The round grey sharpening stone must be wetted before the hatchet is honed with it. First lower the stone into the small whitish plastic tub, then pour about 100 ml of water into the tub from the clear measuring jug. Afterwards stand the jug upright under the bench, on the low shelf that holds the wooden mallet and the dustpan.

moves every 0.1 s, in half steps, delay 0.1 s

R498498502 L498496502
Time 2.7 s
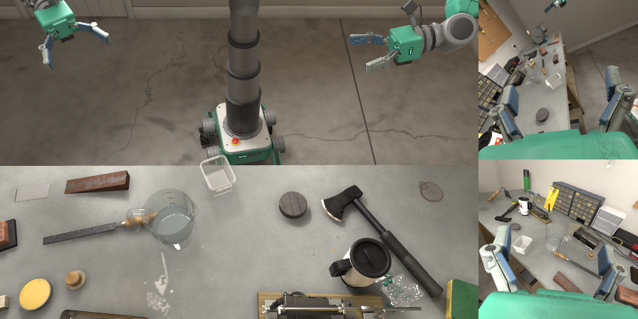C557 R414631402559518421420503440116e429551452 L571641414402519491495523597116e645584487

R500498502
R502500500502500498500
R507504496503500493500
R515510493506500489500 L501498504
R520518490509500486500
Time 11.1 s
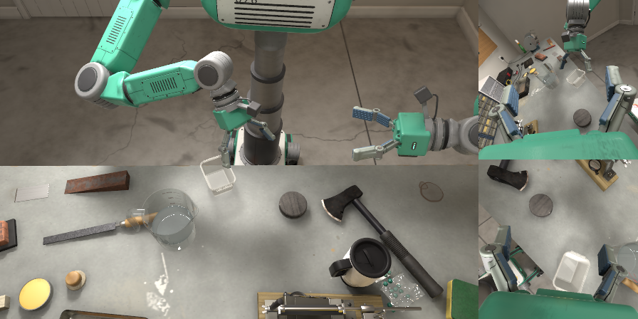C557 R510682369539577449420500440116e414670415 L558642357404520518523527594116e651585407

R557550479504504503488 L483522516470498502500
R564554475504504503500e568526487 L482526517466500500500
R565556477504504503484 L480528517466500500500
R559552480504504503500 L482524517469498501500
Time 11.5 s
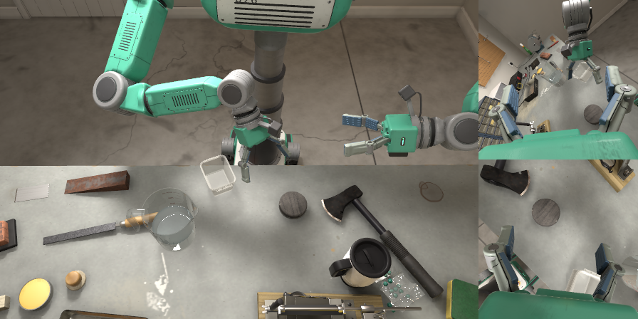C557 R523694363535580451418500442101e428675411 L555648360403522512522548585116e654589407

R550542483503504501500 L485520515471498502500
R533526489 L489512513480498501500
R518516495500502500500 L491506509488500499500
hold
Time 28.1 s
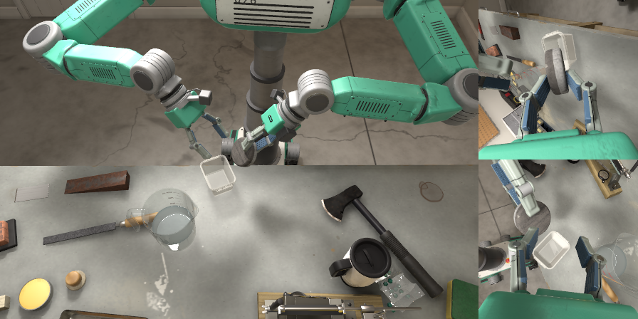C557 R484672370557574463442504419059e382649432 L507681375444583491577556530026e621644384

R451488488503516496500e481494528 L458488493517500468500
R451490488501516497494e481492528 L458488493517498468500
R451488488501518497500e481490528 L460490492514498467500
R450488486503518496490 L460494492514500467500
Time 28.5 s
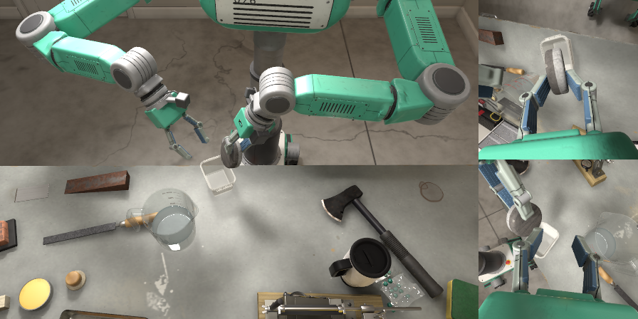C557 R472670367554573457432507427047e377647439 L497680373467594502588530536026e600635379

R448490487504518498500 L462504493514500470500
R447488485504518498492 L465516494513498473500
R453488489501516497500 L472520494510498477500
R463490490501514497500 L480520497509500482500
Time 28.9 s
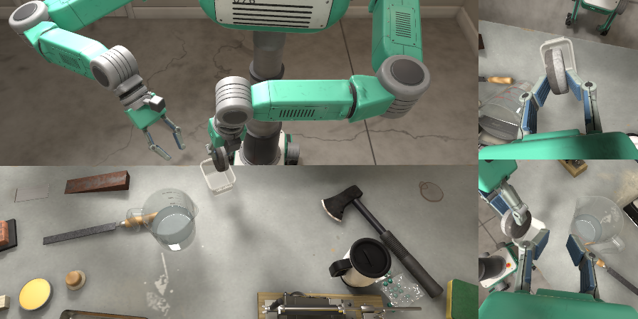C557 R460669363549573452423510437030e372643445 L489683371488598512592506539026e579632381

R478492496 L490514498504500491500
R492494497500504500500 L498506501501500497500
R500496500 L503500501
L504496503500500500500
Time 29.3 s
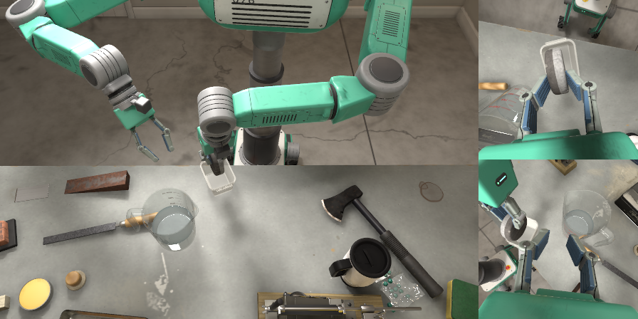C557 R457668362548572450421511440030e371642447 L487686370493599515592501539026e574633382

hold
hold
hold
L503496501
R505496502
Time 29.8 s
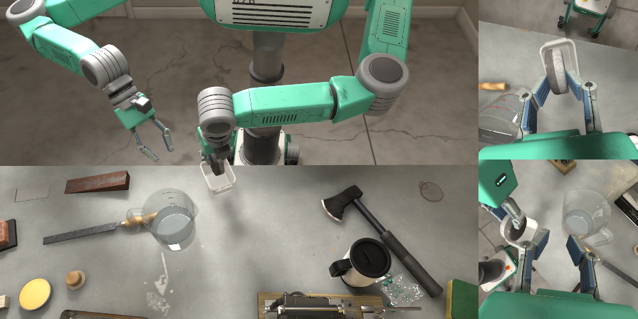C557 R457668362548572450421511440030e371642447 L487686370493599515592501539026e574632382

R508496503
hold
hold
hold
L502510504500498500500
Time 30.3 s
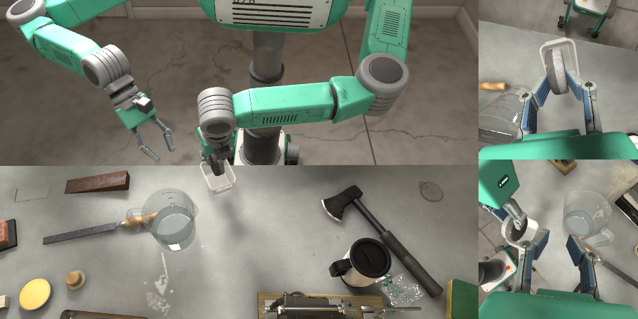C557 R457668362548572450421511440030e372642447 L487686370493599515592501539026e574632382

L505526504
L506542506
L506548506499498498500
L506548506
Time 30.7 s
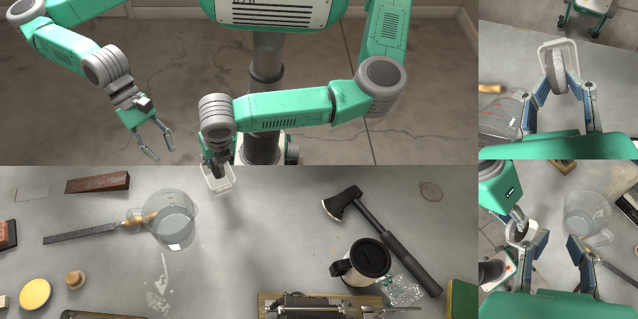C557 R457668362548572450421511440030e372642447 L487694371493599515592500540026e574637382

L505544504
L505532504
L504520503
L504510503
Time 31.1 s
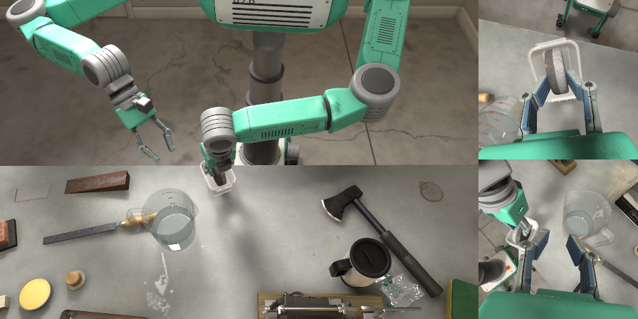C557 R457668362548572450421511440030e372642447 L487703371494599514592500540026e574641383

L502504504500500500514
L501498502500500500507
hold
hold
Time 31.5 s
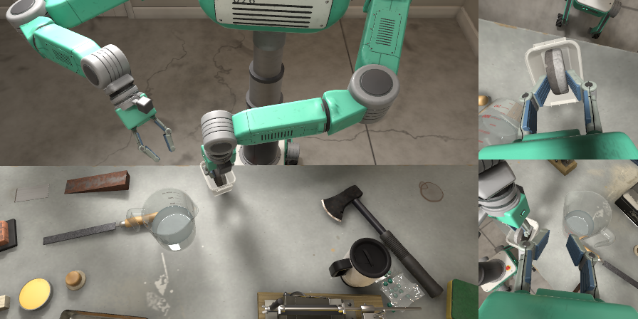C557 R457668362548572450421511440030e372642447 L487705371494599515592500540026e573641383

hold
hold
L504494503
L504482503
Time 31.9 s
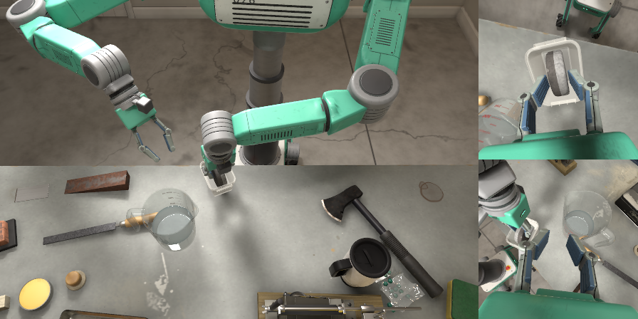C557 R457668362548572450421511440030e372642447 L487705371494599515592500540033e574641383

R501496502 L505466502501498502500e499492498
R500498500500502500500 L509452500504496503500e505492497
R496500497500506500500 L515450499505494504508e515488494
R490506494502508499500 L525460496509490509500
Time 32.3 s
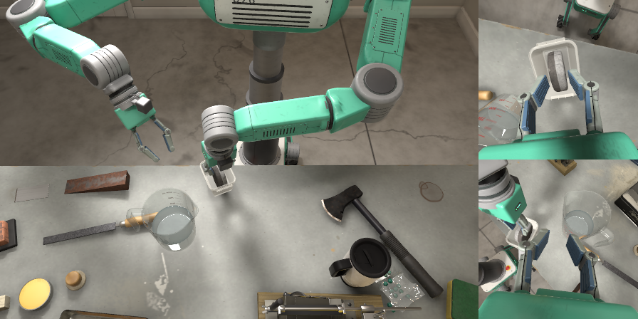C557 R457668362547572450420511441030e372642447 L488697371492598516591500542033e577639382

R484510491502512499500e502510504 L535472493515486515516
R482514487504516498500 L545486490519482519500
R479514486504516498500 L551494489520480521525
R476514485501518497500 L553496488521480523500
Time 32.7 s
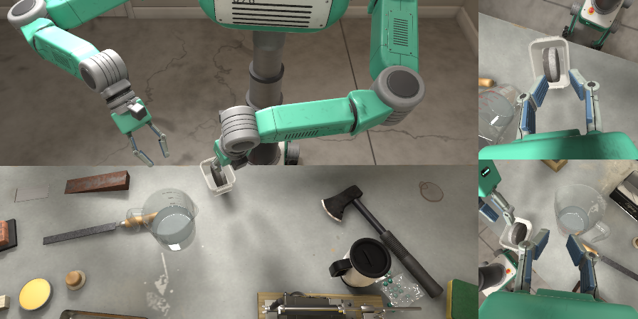C557 R453672359543573447415514449030e371644448 L496693369479594525585505553053e592643381

R475516486501518497500 L551496489521480523508
R476516485503518496500 L551498489523478522500
R475516484504518498500 L551498489523478522508
R475516484504518498500 L550496487521480523500
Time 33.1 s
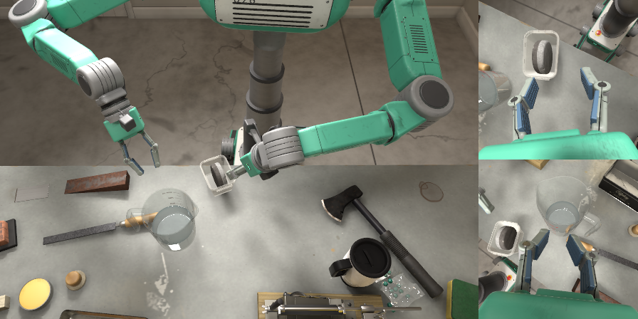C557 R447676355538573443409517461030e371645449 L507692366459584535574509567070e609650383

R476516485503518496500 L550496487521480523508
R475516486501518497500 L551496489521478523500
R474516484502518499500 L551498489520478521509
R477516483504516498500 L552500486520480521500
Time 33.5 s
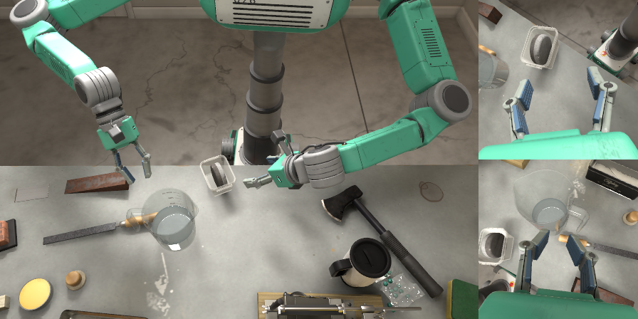C557 R441680352531573440405519474030e371646450 L517692363440570538560509579086e624658389

R483520482503514496500 L550506487521480523514
R487528480502510499500e511524490 L550514487521480523500
R493532479500506500500 L548520488520480521514
R499532480 L542522489518482517500
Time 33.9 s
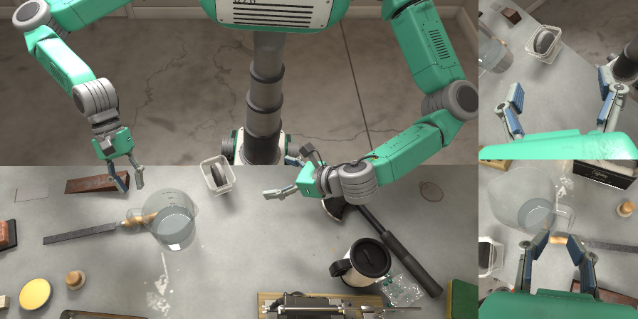C557 R437686347527574439404521483030e373649448 L528695359424553537547505588108e634665397

R501528484500502500500 L534520491515486515500
R499516489 L522514495510490511500
R502508495 L513508500506494506500
hold
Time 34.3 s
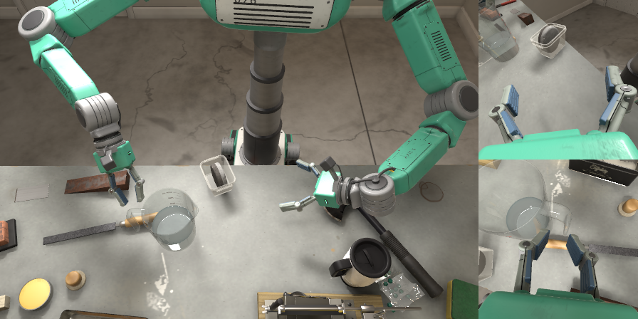C557 R437691343527574438404521484030e374651447 L534699357416542534537500593116e638670402

hold
L503496501
hold
hold
hold
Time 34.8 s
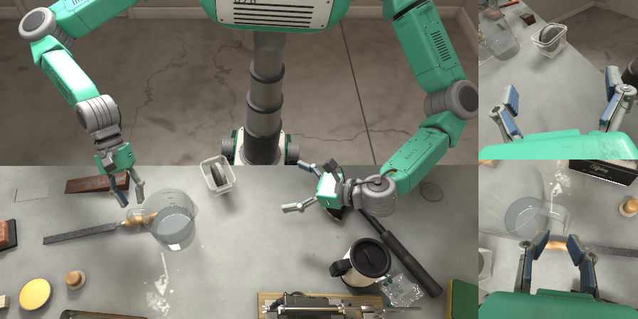C557 R437692343526574438404521484030e374652447 L535699357415541534537499593116e638670402

hold
L504496503
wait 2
L504498503
hold
R502500499
R503508492
R502516483498498501500
R500522475
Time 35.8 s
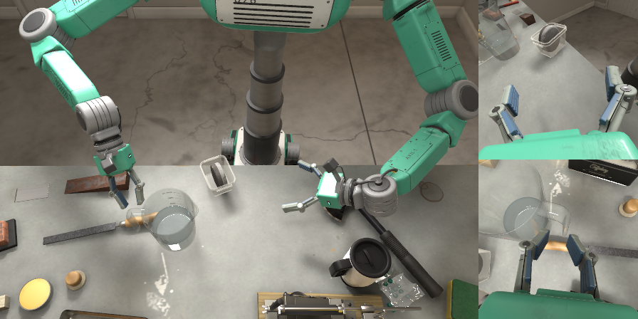C557 R437694342527574438404521484030e375653445 L535699357415541534537499593116e638670402

R501526472500498500500
R500528470500498500500
R502524474498498501500
R501520481498498501500
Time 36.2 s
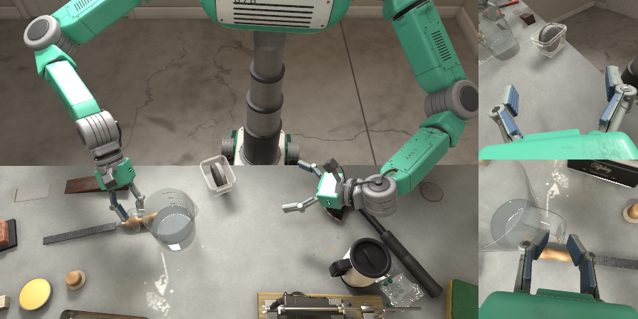C557 R436700335528574439404521482030e378655441 L535699357415541534537499593116e638670402

R502510487
R502504495
R502498499
hold
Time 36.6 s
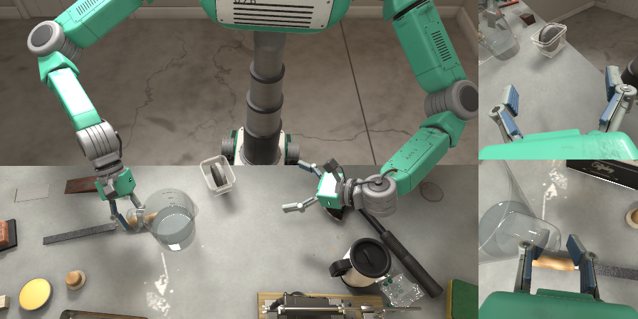C557 R436703332528574438404521481030e380656440 L535699357415541534537499593116e638670402

R501496502500500500470
hold
hold
hold
hold
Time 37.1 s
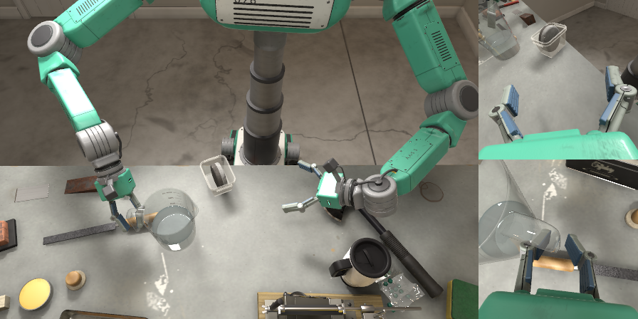C557 R436703332528574438404521481011e380656440 L535699357415541534537499593116e638670402

hold
R504494503
R504484503499502498500
R502472504500504496500e503500496
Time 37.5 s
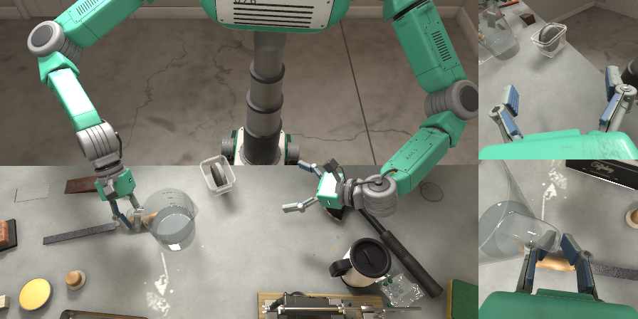C557 R436703332528574438404521482011e380656440 L535699357415541534537499593116e638670402

R501458502502504495500e501496497
R502450504503506492500 Le491508500
R504450503502506490500
R505462504503504492500
